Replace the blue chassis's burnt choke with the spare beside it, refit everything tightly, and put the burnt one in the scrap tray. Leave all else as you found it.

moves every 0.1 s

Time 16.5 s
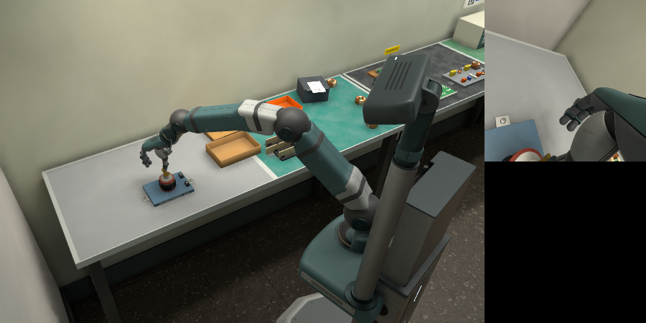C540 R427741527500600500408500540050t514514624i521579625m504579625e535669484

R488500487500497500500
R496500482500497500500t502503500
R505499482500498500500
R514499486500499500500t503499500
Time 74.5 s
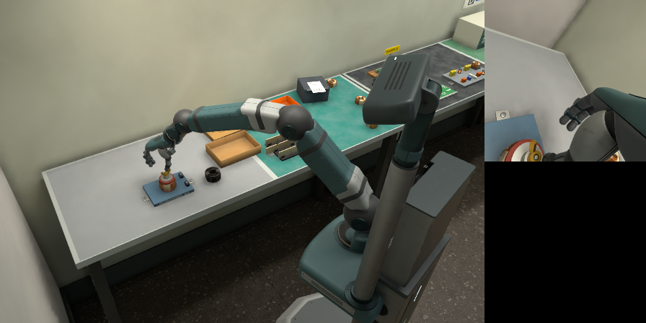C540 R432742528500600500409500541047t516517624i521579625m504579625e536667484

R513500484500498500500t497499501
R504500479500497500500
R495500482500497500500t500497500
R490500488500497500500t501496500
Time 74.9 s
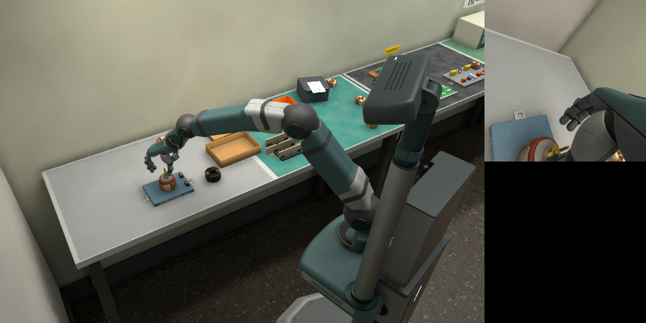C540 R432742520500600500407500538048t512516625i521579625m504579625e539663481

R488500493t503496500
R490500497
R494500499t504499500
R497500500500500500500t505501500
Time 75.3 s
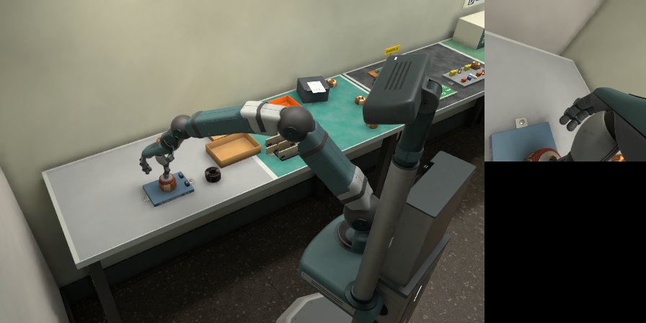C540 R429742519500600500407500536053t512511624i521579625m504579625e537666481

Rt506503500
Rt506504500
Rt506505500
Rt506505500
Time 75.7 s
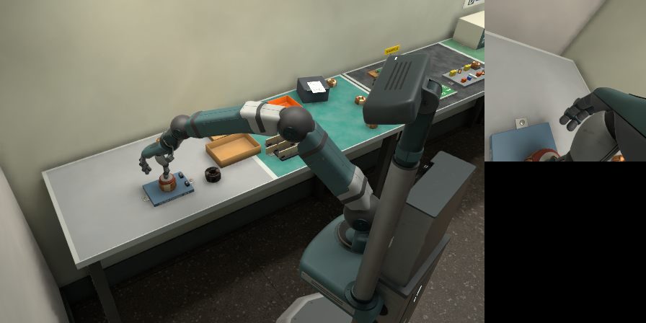C540 R429742519500600500407500536053t514511624i521579625m504579625e536666481

Rt505505500
Rt505506500
hold
R499499501
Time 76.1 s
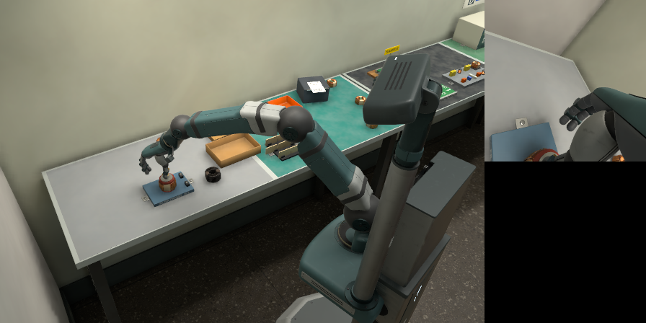C540 R429742519500600500407500536051t516513625i521579625m504579625e536666481

R497500502t503505500
R495500504
R495500504
R495500503t502506499
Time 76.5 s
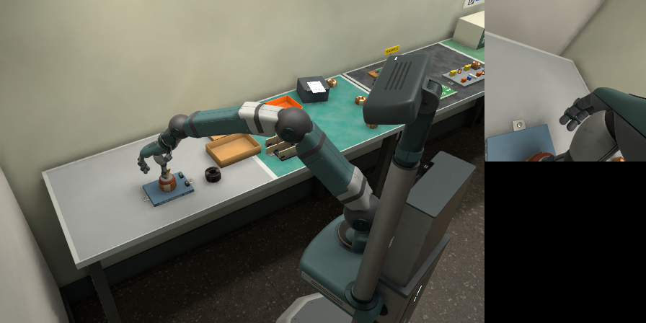C540 R427742520500600500407500536052t517512625i521579625m504579625e535667482

R495500504t501507499
R495500505
R496499506500501500500t500509499
R496499506
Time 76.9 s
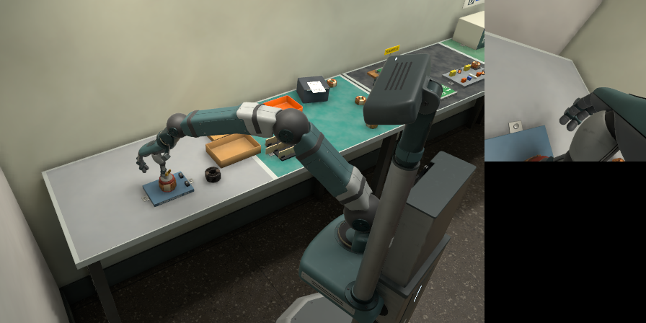C540 R426742521501600500407501537054t518510624i521579625m504579625e534669482

R497500507500501501500t498511499
R498500508t498513499
R499500499500500500500t496514499
Rt494515499
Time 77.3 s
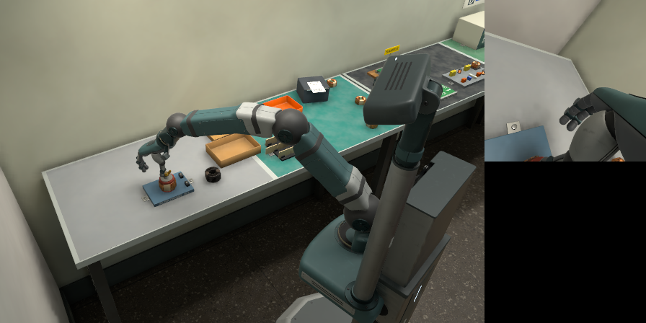C540 R426742521501600500407501537052t517512624i521579625m504579625e533669483

Rt495514499
Rt496514499
hold
Rt496514499
R497499504500500501500
R498499507500501501500
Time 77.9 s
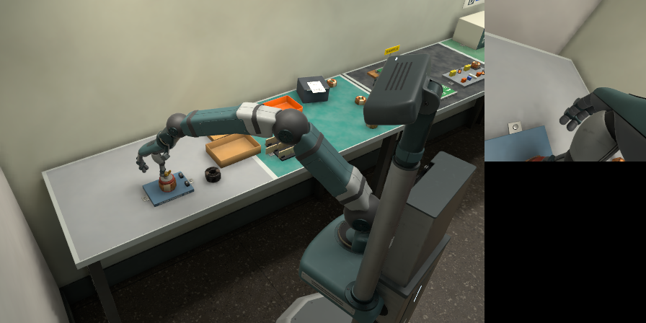C540 R426742521500600500407501537051t516513625i521579625m504579625e534669483

R499500509501501501500t496515498
R500500510501501501500t494515498
R500500511
R500500512501501500500t489515497
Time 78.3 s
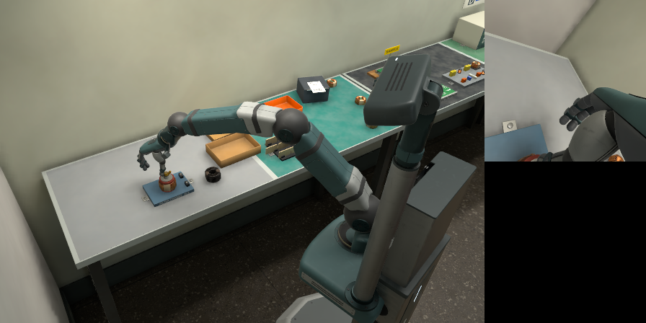C540 R426742524500600500408500539051t523513625i521579625m504579625e534669484

R500500512t486516497
R501500511501501501500t484516497
R501500511
Rt481514498
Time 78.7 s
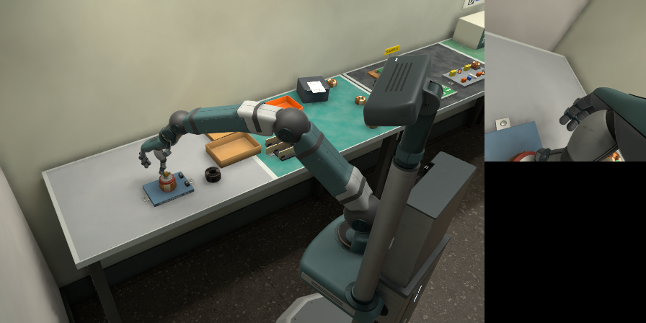C540 R427742527499600500409499541049t529515624i521579625m504579625e534669485

R499501506t477513498
R499501505t474513497
Rt472513497
R499501504500499500500t471513497
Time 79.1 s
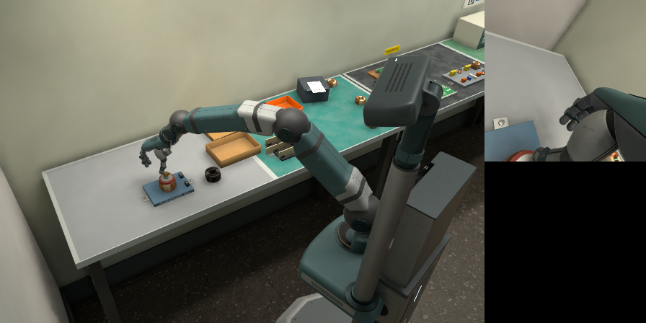C540 R427742527499600500409499542049t530515624i521579625m504579625e534669485

hold
Rt470512497
R499501504501498500500t469512497
R498501500t468512497
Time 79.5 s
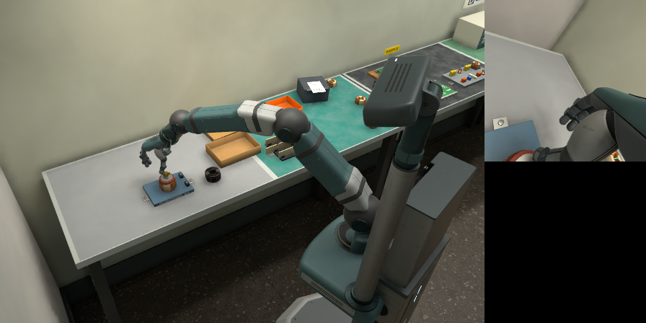C540 R427742528499600499409500542049t530515624i521579625m504579625e534669485

R496501494501496500500t467511497
R494501489t467511496
R493501486501496500500t468510496
R494500487501496500500t471510495
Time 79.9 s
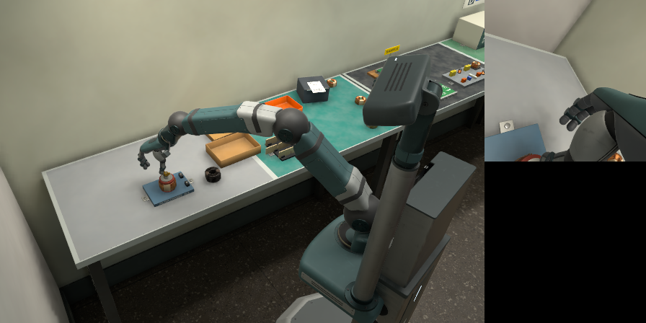C540 R426742524499600499408500540048t517516624i521579625m504579625e534669484

R495498490501496500500
R496494492t480508495
R497488496t485505496
R499483498t487502497
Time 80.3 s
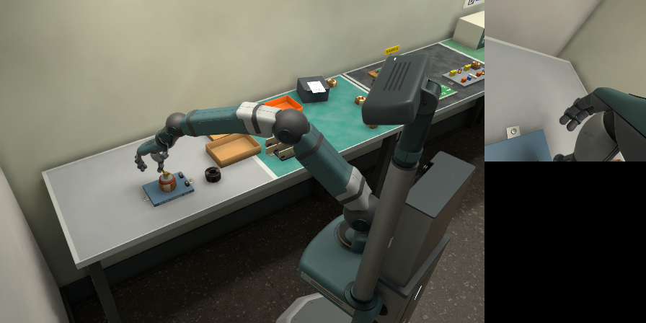C540 R425740521499600500407499538040t502524622i521579625m504579625e534668482

R500482499t498496500
R499487497t512492503
R499494498t516492504
Rt515493503
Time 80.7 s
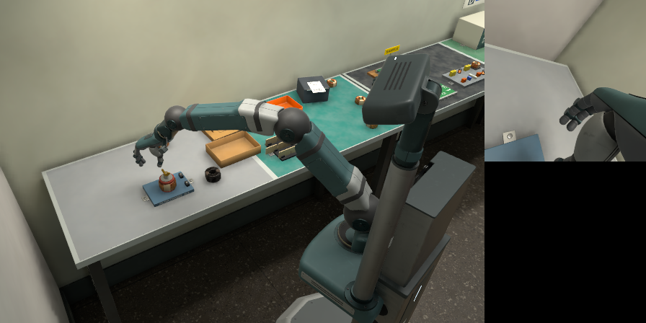C540 R425734521499600500407499537046t506518623i521579625m504579625e535668482

hold
R500500500
R506499503t502490500i500510500m500510500
R519499507500502500500t501489500i500511500m500511500
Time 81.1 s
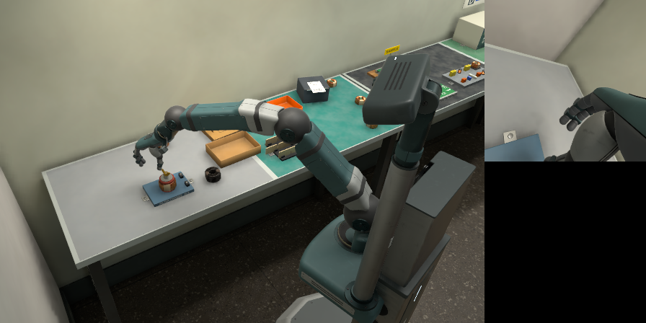C540 R425734521499600500407499537053t515513625i521581625m504581625e535667482

R533499510500503500500
R542499513500505500500
R546499514500505500500
R548499515500506499500
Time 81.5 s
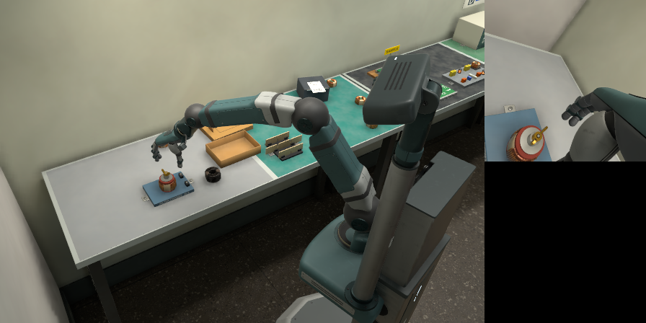C540 R442734526498600500410498543071t515504624i522590625m504590625e548658480

R548499515500506499500
R548499515500506499500
R547502515500507499500
R546507514500507499500
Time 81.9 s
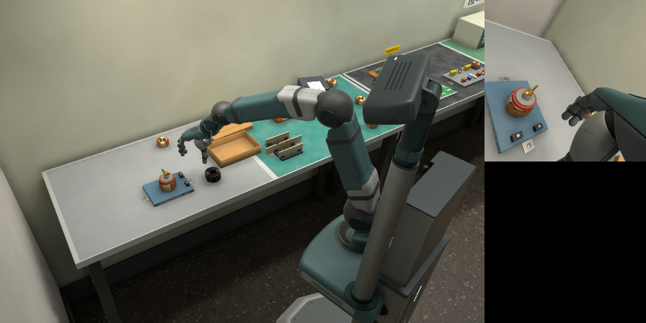C540 R463734531499600500414499552072t515503624i522590625m504590625e561651477

R539514512500506499500
R525520509500504499500
R512519506
R505511503500501500500
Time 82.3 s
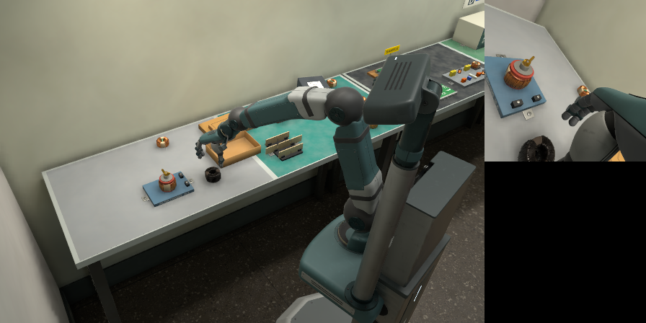C540 R475741535499600500418499557072t515503624i522590625m504590625e566649477

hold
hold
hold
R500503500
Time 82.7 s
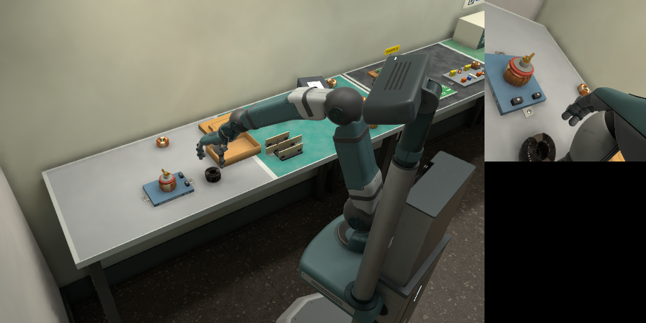C540 R475742535499600500418499557072t515503624i522590625m504590625e566649477

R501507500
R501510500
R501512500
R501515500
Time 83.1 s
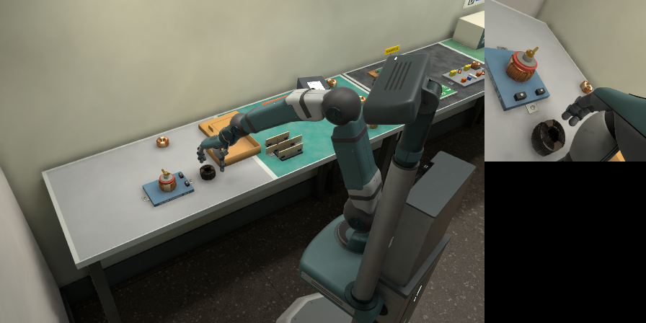C540 R475747535499600500418499557072t515503624i522590625m504590625e564650478

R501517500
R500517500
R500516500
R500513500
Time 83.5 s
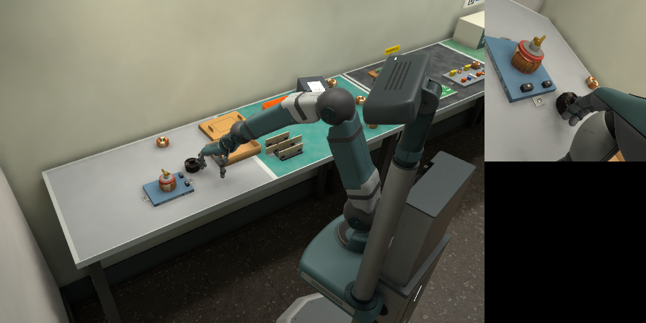C540 R476754535499600500418499557072t515503624i522590625m504590625e561651480

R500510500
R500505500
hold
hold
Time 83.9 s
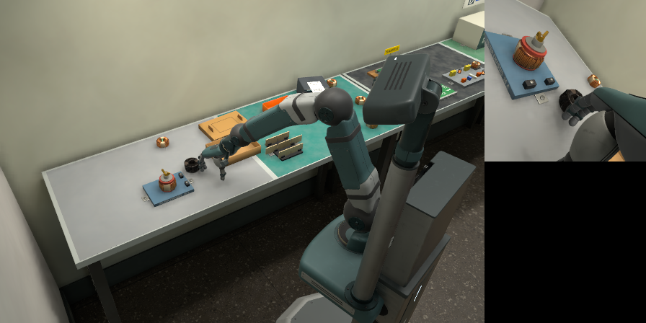C540 R476756535499600500418499557072t515503624i522590625m504590625e560652481

R500486500
R498472501
R491467506
R480470513
